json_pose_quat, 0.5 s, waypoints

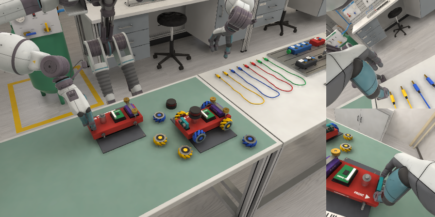R 568 -332 80, 1 18 -98, 100 -6 0, 25, tips 22 26 153, 24 87 155, 9 56 78. L 441 433 132, 0 0 -100, 100 0 0, 70, tips 21 -12 153, 34 -103 155, 9 -103 155. Base. Camera 1369 -455 780, -67 38 -64, 50 86 -1
{"right": {"position": [0.568, -0.332, 0.080], "rotation": [0.063, -0.727, -0.681, -0.065], "gripper": 0.025, "thumb": [0.022, 0.026, 0.153], "index": [0.024, 0.087, 0.155], "middle": [0.009, 0.056, 0.078]}, "left": {"position": [0.441, 0.433, 0.132], "rotation": [0.000, -0.706, -0.708, -0.001], "gripper": 0.070, "thumb": [0.021, -0.012, 0.153], "index": [0.034, -0.103, 0.155], "middle": [0.009, -0.103, 0.155]}, "base": [0.000, 0.000, 0.000]}

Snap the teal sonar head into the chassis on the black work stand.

{"right": {"position": [0.568, -0.332, 0.085], "gripper": 0.010, "thumb": [0.025, 0.060, 0.143], "index": [0.028, 0.053, 0.143]}, "left": {"position": [0.441, 0.432, 0.132], "index": [0.034, -0.104, 0.155]}}
